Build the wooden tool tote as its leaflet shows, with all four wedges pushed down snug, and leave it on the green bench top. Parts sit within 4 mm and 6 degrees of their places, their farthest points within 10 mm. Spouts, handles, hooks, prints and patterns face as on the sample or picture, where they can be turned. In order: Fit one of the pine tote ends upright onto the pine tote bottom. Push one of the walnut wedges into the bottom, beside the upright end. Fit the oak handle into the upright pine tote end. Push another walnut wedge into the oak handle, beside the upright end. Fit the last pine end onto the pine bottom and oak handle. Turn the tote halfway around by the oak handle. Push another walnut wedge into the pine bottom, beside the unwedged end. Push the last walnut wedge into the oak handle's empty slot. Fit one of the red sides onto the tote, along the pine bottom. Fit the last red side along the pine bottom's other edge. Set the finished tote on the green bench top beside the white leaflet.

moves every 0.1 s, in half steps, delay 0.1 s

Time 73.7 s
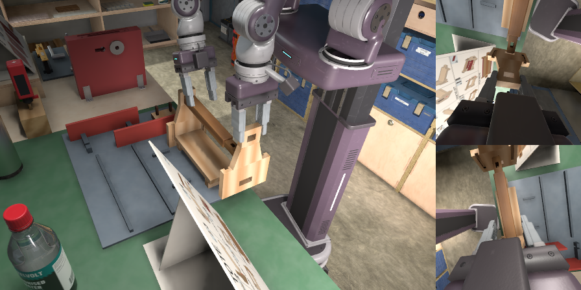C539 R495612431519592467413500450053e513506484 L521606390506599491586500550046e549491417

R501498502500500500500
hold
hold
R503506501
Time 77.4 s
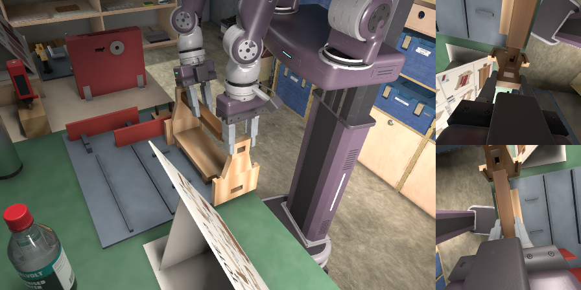C539 R495622431521590463413500450027e510513483 L516620396506599491586499550046e539500416

L492506518500502500500
L493502517
L495498515
L495498515
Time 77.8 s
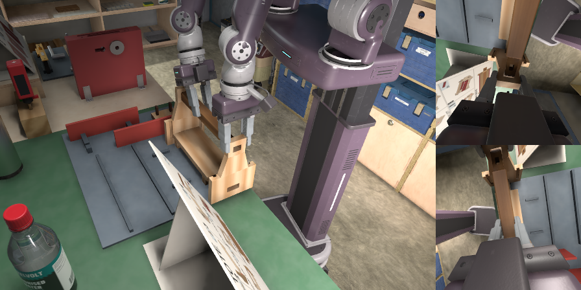C539 R495621431522590462414500450027e510513483 L514621399506599491587499550046e537501417

L497498514
R501498502500500500500 L496498512
L497498510
hold
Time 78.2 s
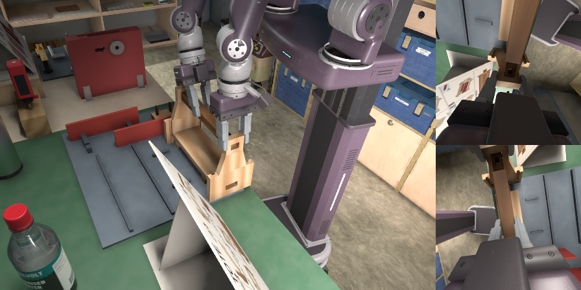C539 R495621431521590463413500450027e510513483 L513621401506599491587499550046e536501419

hold
hold
L501502504
L501506504
R505498496 L504506501503500501500
